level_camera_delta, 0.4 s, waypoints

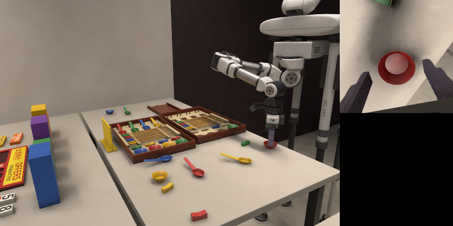R 424 452 1006, 0 100 0, 37 0 93, 76. Base. Camera 492, -1 30 95, 100 4 0

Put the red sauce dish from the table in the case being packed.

R500517500500500500473 B500500500
